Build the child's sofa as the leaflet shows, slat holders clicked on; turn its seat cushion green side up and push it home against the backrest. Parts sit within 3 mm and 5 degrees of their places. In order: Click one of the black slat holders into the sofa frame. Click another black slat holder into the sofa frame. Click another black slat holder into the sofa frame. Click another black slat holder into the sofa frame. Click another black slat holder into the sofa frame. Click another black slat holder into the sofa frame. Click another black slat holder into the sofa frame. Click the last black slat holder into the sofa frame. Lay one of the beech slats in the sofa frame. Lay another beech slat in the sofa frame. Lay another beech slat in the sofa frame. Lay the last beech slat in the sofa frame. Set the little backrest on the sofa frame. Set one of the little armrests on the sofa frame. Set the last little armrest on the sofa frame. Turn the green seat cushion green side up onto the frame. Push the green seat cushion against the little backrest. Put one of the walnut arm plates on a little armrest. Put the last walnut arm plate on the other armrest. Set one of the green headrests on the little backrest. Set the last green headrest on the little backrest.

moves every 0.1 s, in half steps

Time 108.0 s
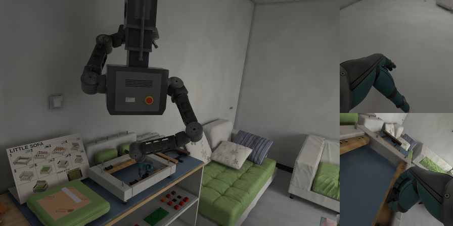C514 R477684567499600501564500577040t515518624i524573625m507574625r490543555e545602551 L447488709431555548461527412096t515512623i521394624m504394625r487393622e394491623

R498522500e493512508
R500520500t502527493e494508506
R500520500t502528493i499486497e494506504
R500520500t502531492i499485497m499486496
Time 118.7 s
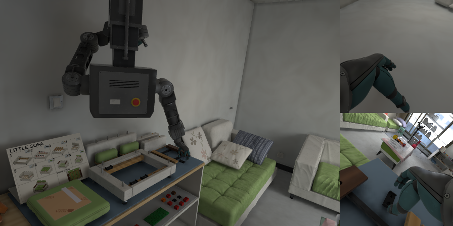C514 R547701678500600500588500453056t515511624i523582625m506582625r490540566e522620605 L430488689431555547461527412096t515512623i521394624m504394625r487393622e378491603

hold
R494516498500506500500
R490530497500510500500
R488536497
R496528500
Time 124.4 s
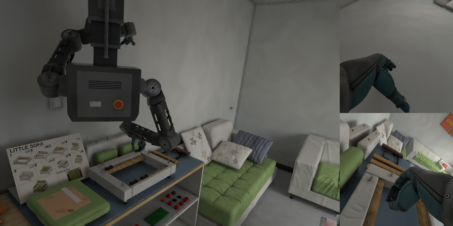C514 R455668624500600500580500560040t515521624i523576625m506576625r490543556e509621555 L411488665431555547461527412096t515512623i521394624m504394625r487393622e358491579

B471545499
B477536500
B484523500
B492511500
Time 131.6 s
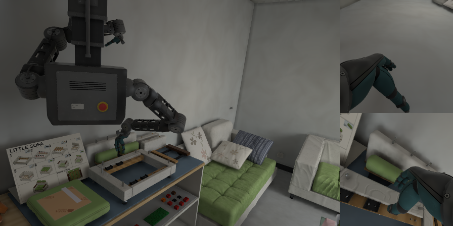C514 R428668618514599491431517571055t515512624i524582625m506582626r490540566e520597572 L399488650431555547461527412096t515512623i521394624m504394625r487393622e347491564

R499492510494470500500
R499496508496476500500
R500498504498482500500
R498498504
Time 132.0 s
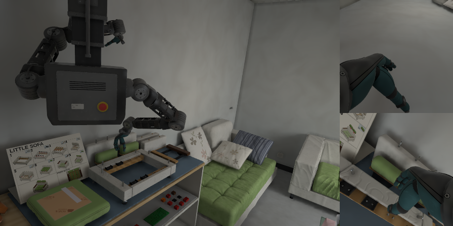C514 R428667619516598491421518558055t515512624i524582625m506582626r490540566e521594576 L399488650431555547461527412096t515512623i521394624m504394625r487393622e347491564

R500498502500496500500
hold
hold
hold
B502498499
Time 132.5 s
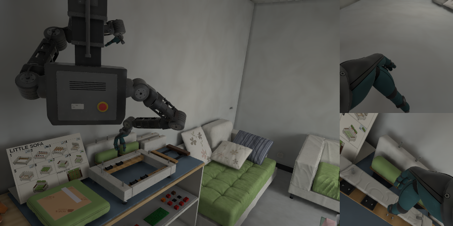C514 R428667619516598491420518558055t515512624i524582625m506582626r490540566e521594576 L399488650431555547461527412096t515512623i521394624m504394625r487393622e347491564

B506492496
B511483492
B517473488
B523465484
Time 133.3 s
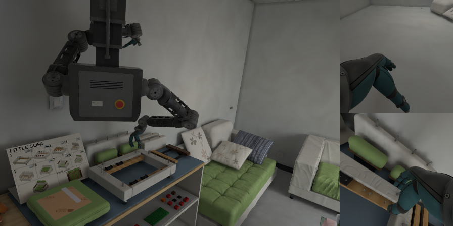C514 R455667640516598490425518564055t515512624i524582625m506582626r490540566e544594590 L429488673435555553454527415096t515512623i521394624m504394625r487393622e369491591

B544443472
R502500500 B546442471
B547444471
B547447472
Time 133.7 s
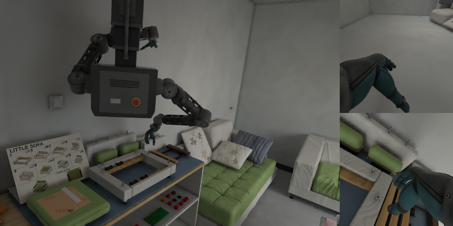C514 R481667661515598489431518570055t515512624i524582625m506582626r490540566e566594603 L458488696440555558447527419096t515512623i521394624m504394625r487393622e393491619

B544451474
B541456477
B537463479
B532469482
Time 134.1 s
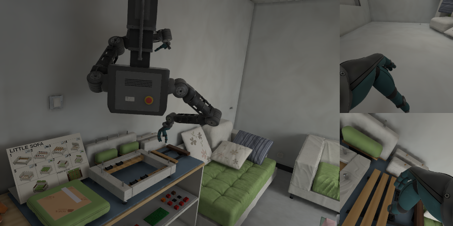C514 R502667676514598488435518574055t515512624i524582625m506582626r490540566e584594614 L481488712443555561443527423096t515512623i521394624m504394625r487393622e412491642

B525476486
B518483491
B510491495
hold
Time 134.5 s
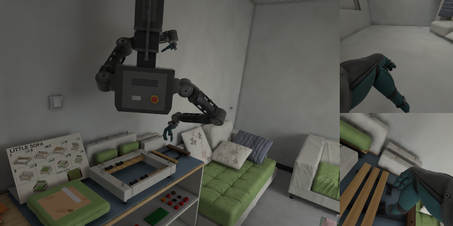C514 R514667685513598487438518576055t515512624i524582625m506582626r490540566e592594619 L494488722446555563440527425096t515512623i521394624m504394625r487393622e421491652

hold
hold
hold
hold
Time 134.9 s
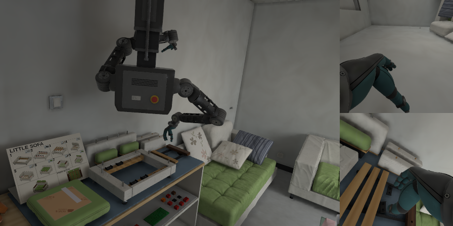C514 R513667685513598487438518576055t515512624i524582625m506582626r490540566e592594619 L494488722446555563440527425096t515512623i521394624m504394625r487393622e421491652

hold
R501518508500494500500
R503540518498488500500
R504566532498480500500
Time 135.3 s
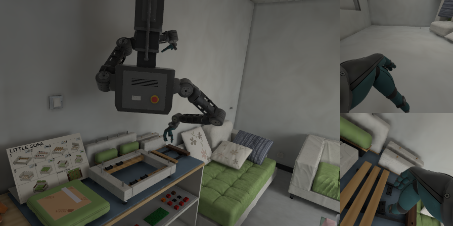C514 R514671686514598487435519574055t515512624i524582625m506582626r490540566e591595620 L494488722446555563440527425096t515512623i521394624m504394625r487393622e421491652

R503582538496476500500
R505590542496474500500
R503588540498474502500
R504572528500482502500
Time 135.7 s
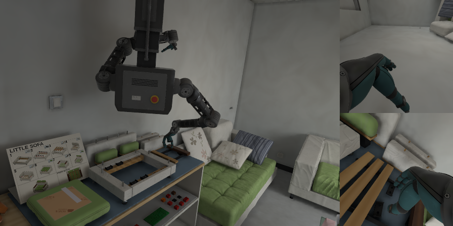C514 R515688694516598487423521561055t515512624i524582625m506582626r490540566e583601627 L494488722446555563440527425096t515512623i521394624m504394625r487393622e421491652

R503550514500490500500
R502526504
hold
hold
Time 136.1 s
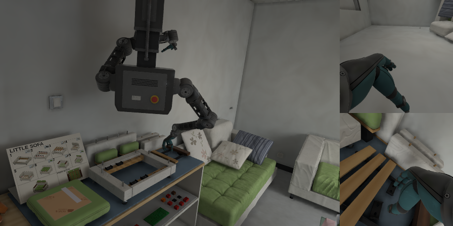C514 R515695696517598488421521557055t515512624i524582625m506582626r490540566e580603629 L494488722446555563440527425096t515512623i521394624m504394625r487393622e421491652

hold
hold
hold
R498500500
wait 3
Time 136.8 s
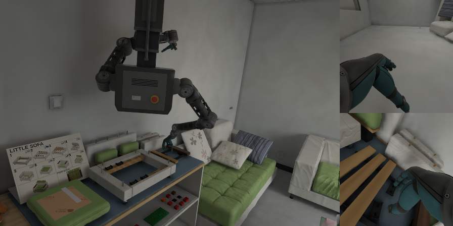C514 R515695696517598488421521558055t515512624i524582625m506582626r490540566e580603629 L494488722446555563440527425096t515512623i521394624m504394625r487393622e421491652

R502514498
R502528498500498500500
R502540496
R504540498
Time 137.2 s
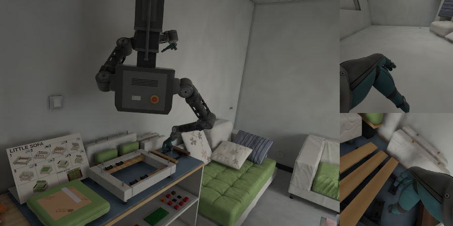C514 R515700696517598488420521557055t515512624i524582625m506582626r490540566e578605629 L494488722446555563440527425096t515512623i521394624m504394625r487393622e421491652

R502534498
R502522498
R502510498
R506504496500498500500
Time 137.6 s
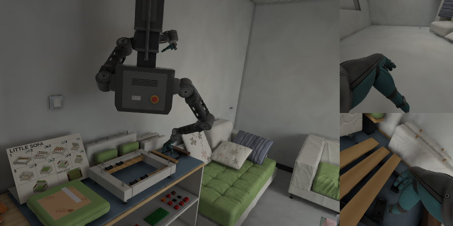C514 R516704696517598488420521557055t515512624i524582625m506582626r490540566e576606629 L494488722446555563440527425096t515512623i521394624m504394625r487393622e421491652

R510502495500494500500
R516500495500488500500
R522498495500480500500
R526498498500474500500
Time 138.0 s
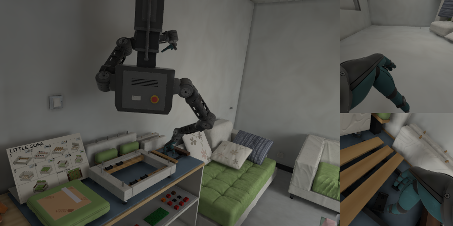C514 R519705695518598490415521548055t515512624i524582625m506582626r490540566e578605630 L494488722446555564440527425096t515512623i521394624m504394625r487393622e421491652

R528500502500468500500
R528500504500462502500
R528500506500460502500
R527498510500460500500
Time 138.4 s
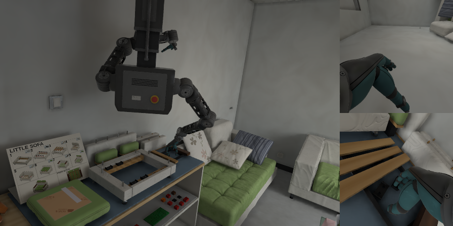C514 R524705696519598494406520528055t515512624i524582625m506582626r490540566e579602632 L494488722446555564440527425096t515512623i521394624m504394625r487393622e421491652

R525496510500462500500
R521492511500466500500
R513486509500474502500
R500482506500482506500
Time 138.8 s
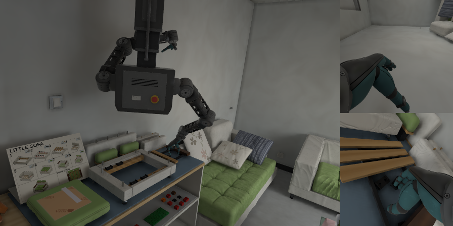C514 R528702698519598499402519504055t515512624i524582625m506582626r490540566e578601635 L494488722446555564440527425096t515512623i521394624m504394625r487393622e421491652

R482480503499490512500
R468484502499496516500
R456494501501498520500
R456502501501500522500
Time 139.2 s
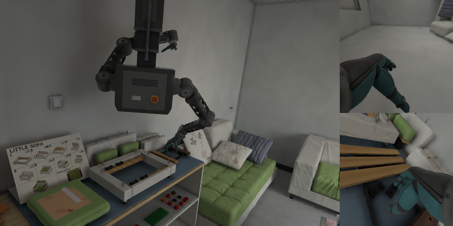C514 R521700698508600500400508500055t515512624i524582625m506582626r490540566e577602635 L494488722446555563440527425096t515512623i521394624m504394625r487393622e421491652

R464504500501500518500
R476504500499500512500
R488502501500500506500
hold
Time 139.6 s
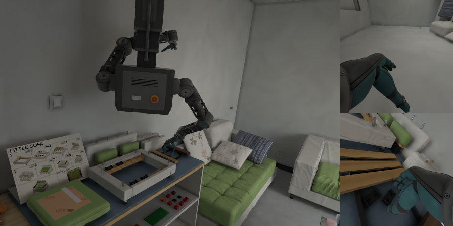C514 R517701698500600500400500501055t515512624i524582625m506582626r490540566e574605635 L494488722446555563440527425096t515512623i521394624m504394625r487393622e421491652

hold
R498502498500508500500
R498504496500514500500e509496493
R498510494500522500500
R498514496500526500500
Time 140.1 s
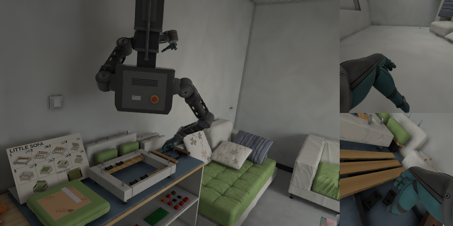C514 R517702698500600500400500509055t515512624i524582625m506582626r490540566e575605633 L494488722446555564440527425096t515512623i521394624m504394625r487393622e421491652

R496524496500522500500
R496530498502514500500
R498528498
R500520498500502500500
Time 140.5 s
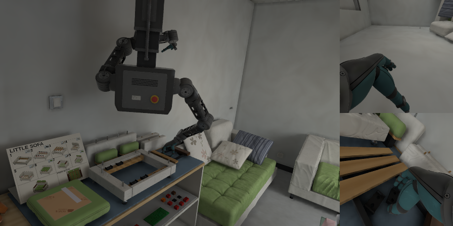C514 R516707697500600500402500520055t515512624i524582625m506582626r490540566e574607631 L494488722446555563440527425096t515512623i521394624m504394625r487393622e421491652

R500510500
R500504502
hold
Rt500506500i500494500m500494500
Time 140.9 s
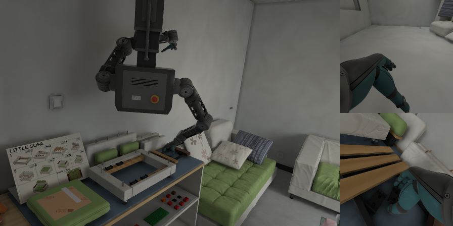C514 R516708697500600500402500520055t515512624i524582625m506582626r490540566e573608631 L494488722446555563440527425096t515512623i521394624m504394625r487393622e421491652

Rt500504500i500498500m500498499
Rt501517498i499492499m500492498r500500498
Rt500504500i500495500m500495500r500500501
Rt500503500r500500501
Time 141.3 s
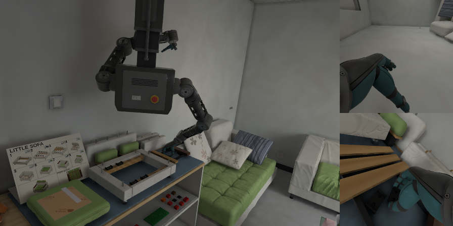C514 R516708697500600500402500520043t516519624i524577625m506577625r490540565e573608631 L494488722446555563440527425096t515512623i521394624m504394625r487393622e421491652

Rt500510498i500495499m500495499r500500501
Rt502528493i499489498m500489497r500500497
Rt504542484i498482495m500482493
Rt504540485i498481496r500500497
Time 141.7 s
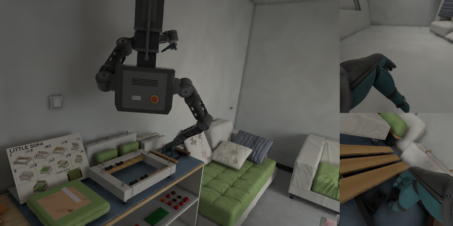C514 R516708697500600500402500520040t515521624i524576625m506576625r490540563e573608631 L494488722446555563440527425096t515512623i521394624m504394625r487393622e421491652

Rt504541485i498478495m499479493r500500497
Rr500500497
Rt504538485i498479495m499480493
Rt504536487i498482496m500482494r500500497
Rt503532490i498484497m500485495
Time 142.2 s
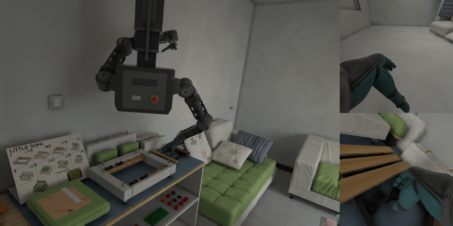C514 R516708697500600500402500520040t515521624i524575625m506575625r490540560e573608631 L494488722446555563440527425096t515512623i521394624m504394625r487393622e421491652

R500494500t503528492i498486497m499486496r500501497
R500484500t502526492m499487496
R496468496500498500500t502525493i498487497r500501498
R491452491500496500500i499487498m500488497r500501499
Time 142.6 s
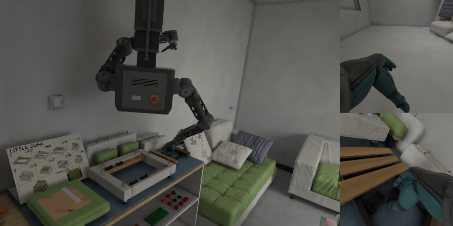C514 R516705697500600500402500520040t516520624i524576625m506575625r490541557e575606631 L494488722446555564440527425096t515512623i521394624m504394625r487393622e421491652

R477442478500490500500t502527493i499486498m500487496
R464436464500484500500t503530491i499485497m500486495r500501499
R447436448500478500500e530474498
R436442436500474500500e522480501
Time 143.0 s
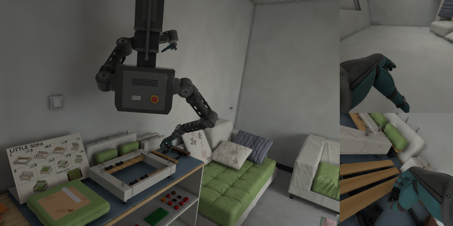C514 R509693690500600500401500510040t516520624i524575625m506575625r490543556e582601630 L494488722446555564440527425096t515512623i521394624m504394625r487393622e421491652

R429448429498470502500e512488503
R425450423498468502500
R425450425500468500500
R425450425500468500500
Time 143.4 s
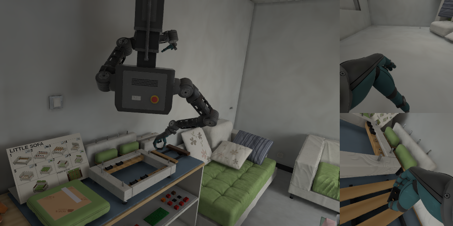C514 R495682675500600500401500489040t516520624i524575625m506575625r490543556e583599630 L494488722446555563440527425096t515512623i521394624m504394625r487393622e421491652

R423450425498468502500
R423450425498468502500
R423456423500468500500
R423464421500468500500
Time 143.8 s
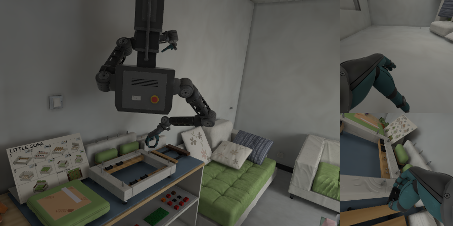C514 R480673660500600500406500467040t516520624i524575625m506575625r490543556e579602633 L494488722446555563440527425096t515512623i521394624m504394625r487393622e421491652

R421476421498468500500
R421488421498466500500
R419500418500466500500
R419508416500466502500
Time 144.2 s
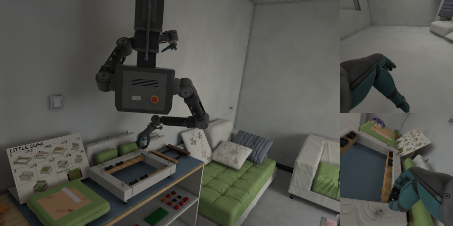C514 R464670644500600500416500446040t516520624i524575625m506575625r490543556e567609637 L494488722446555563440527425096t515512623i521394624m504394625r487393622e421491652

R417512416500466502500
R419514418500466500500
R427516427500468500500
R438518438498474500500
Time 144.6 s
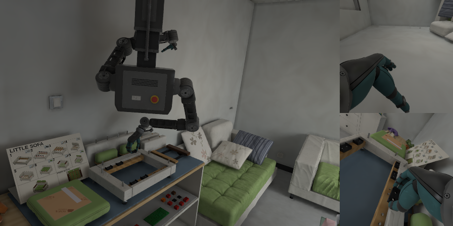C514 R448673627500600500431500428040t516520624i524575625m506575625r490543556e550615638 L494488722446555563440527425096t515512623i521394624m504394625r487393622e421491652

R455516453500482500500
R472514470500488500500
R487508485
R496504496
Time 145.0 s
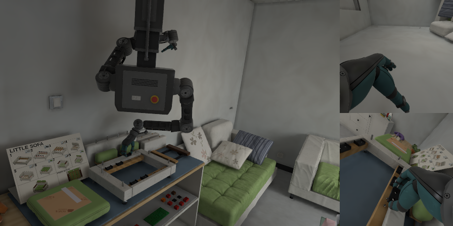C514 R441676620500600500438500422040t516520624i524575625m506575625r490543556e542618638 L494488722446555563440527425096t515512623i521394624m504394625r487393622e421491652

hold
hold
R500500500
R500502500
R502506502
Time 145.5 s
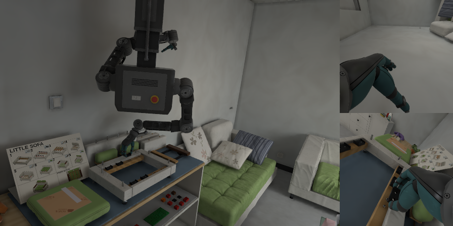C514 R441676620500600500438500422040t516520624i524575625m506575625r490543556e541618638 L494488722446555563440527425096t515512623i521394624m504394625r487393622e421491652

R506510504500498500500
R512520507
R514526507
R512530505
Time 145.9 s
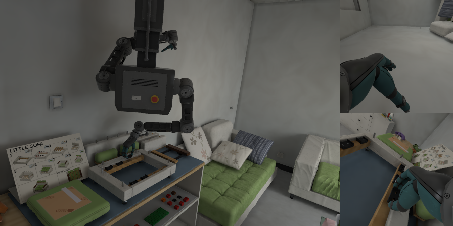C514 R443680621500600500438500421040t516520624i524575625m506575625r490543556e542618638 L494488722446555563440527425096t515512623i521394624m504394625r487393622e421491652

R508528503500500498500
R504526502
R500522500
R500522500
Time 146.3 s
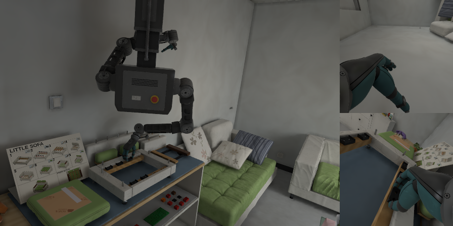C514 R444685622501600500438500421040t516520624i524575625m506575624r490543556e542618637 L494488722446555563440527425096t515512623i521394624m504394625r487393622e421491652

R500522500t503531491i498485497m499485496
R502522500t502533490i498484497
R500520500t502534489
Ri498483496
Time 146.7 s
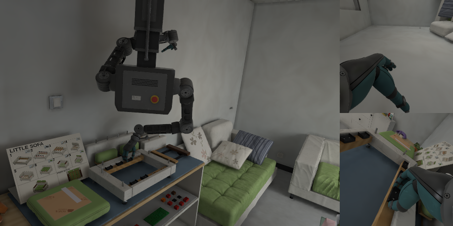C514 R444687622501600500439500421040t517520624i524575625m506575624r490543556e542618636 L494488722446555564440527425096t515512623i521394624m504394625r487393622e421491652

Rm500485496
R502514500
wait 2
R502508500t500518496i499492499m500492498
R502504500t500499500i500499500m500499500
R502502500t500498500i500502500m500502500
Rt500496500i500504500m500504500
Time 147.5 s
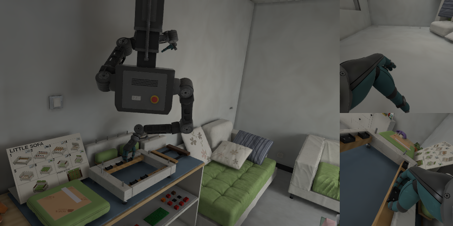C514 R444686622501600500439500421043t517518624i523576625m506576625r490543556e542619636 L494488722446555563440527425096t515512623i521394624m504394625r487393622e421491652

Rt500492500i500508500m500508500r500499503
R500502500t499493500i500508500m500508500r500499505
Rt499496500i500503500m500503500r500499505
Ri500499500m500500501r500499506
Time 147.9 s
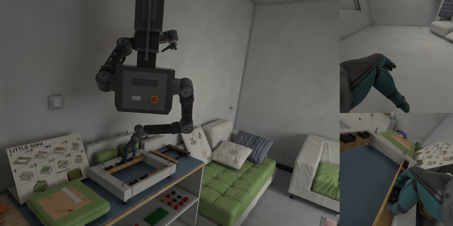C514 R444687622501600500438501421058t516511624i523584625m506584625r490542560e542619636 L494488722446555563440527425096t515512623i521394624m504394625r487393622e421491652

Rt499501500r500499505
R500494500r500499504
R500486500m500499500r500499503
R504474504500502500500
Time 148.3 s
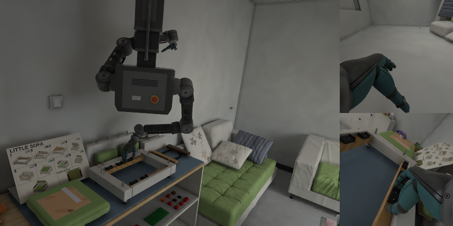C514 R444685622501600500438501421056t515512624i523582625m506582625r490540565e542618636 L494488722446555564440527425096t515512623i521394624m504394625r487393622e421491652

R509464511500506502500r500500501
R521460519500514502500
R530460528500522502500
R540466537500528502500
